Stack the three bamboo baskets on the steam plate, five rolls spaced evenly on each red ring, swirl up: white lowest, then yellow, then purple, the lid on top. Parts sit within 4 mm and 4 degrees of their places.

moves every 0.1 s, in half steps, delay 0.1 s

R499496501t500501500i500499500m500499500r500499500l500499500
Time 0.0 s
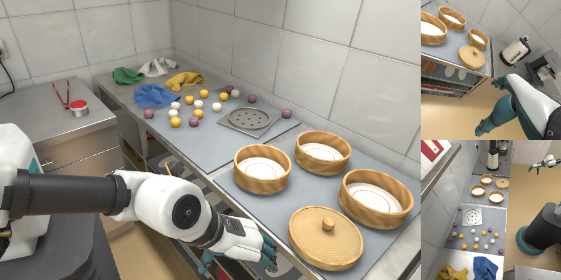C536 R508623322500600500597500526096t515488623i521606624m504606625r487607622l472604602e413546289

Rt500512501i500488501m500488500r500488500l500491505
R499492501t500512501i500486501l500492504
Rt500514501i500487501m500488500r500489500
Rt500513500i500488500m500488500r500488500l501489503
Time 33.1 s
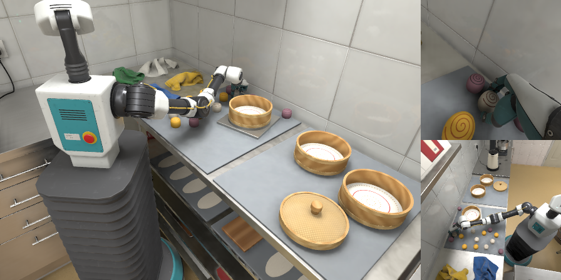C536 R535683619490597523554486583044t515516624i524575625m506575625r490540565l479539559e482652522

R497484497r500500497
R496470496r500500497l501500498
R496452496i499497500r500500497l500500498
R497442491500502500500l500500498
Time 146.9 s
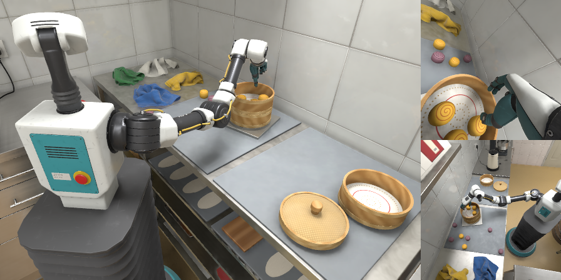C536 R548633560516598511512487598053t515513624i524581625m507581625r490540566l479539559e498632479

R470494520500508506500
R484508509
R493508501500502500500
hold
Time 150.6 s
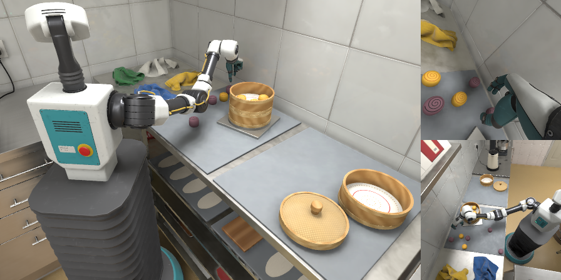C536 R525654603508599508527490596053t515513624i524581625m507581625r490540566l479539559e478642514

R461582529500514508500
R465574525501512507500
R475560518501510504500
R484542509
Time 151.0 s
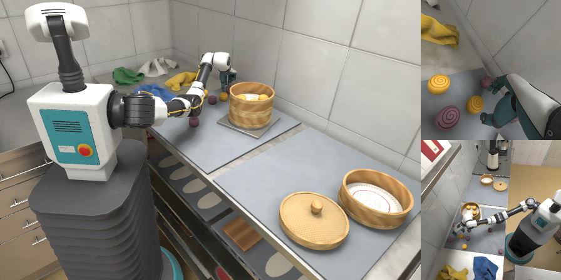C536 R518669609504600508535491593053t515513624i524581625m507581625r490540566l479539559e473647515

R491522503501502501500
R494508500
hold
hold
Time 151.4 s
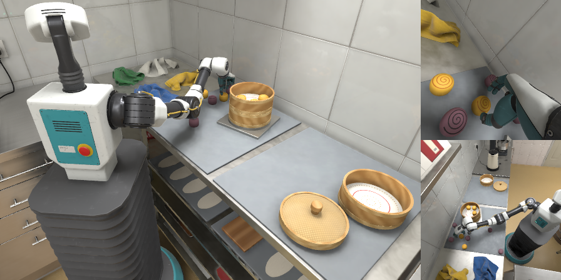C536 R518673609503600508536491593053t515513624i524581625m507581625r490540566l479539559e472648515

hold
R497506497t500497500i500503500m500503500
R499520496
R499534496499500499500
R499538496
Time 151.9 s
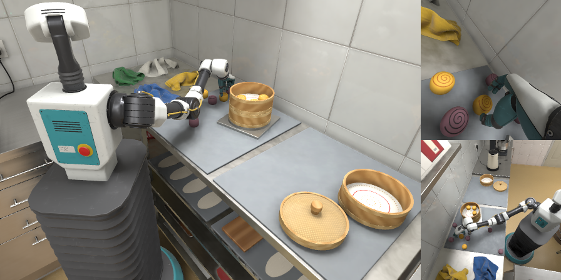C536 R518676609503600508536491593058t515511624i524583625m507583625r490540566l479539559e472649514

R497530497
R497520497
R497508497
hold
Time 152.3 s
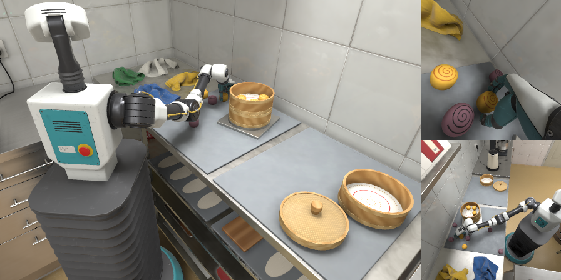C536 R518682609504600508536491593058t515510624i524583625m507584625r490540566l479539559e472651513

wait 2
R497496497t500506500i500495500m500495500
R497498497
Rt500506500i500495500m500495500
R497498497t500504500i500495500m500495500
